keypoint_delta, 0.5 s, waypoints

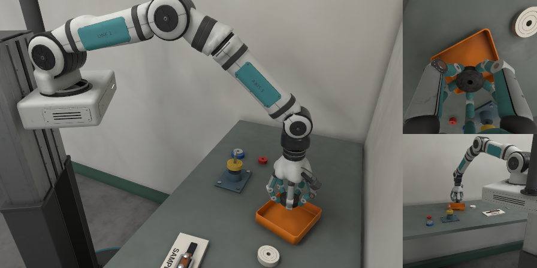R 258 565 657, 6 100 -1, -81 5 58, 48, tips 0 -32 146, 30 -10 146, 19 26 146, -19 26 146, -31 -10 146. Base. Camera 1501, 0 47 89, 100 1 0

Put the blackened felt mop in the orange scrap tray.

R509516495476503511500496494t500522489i471511484m482473483r518475484l532508483
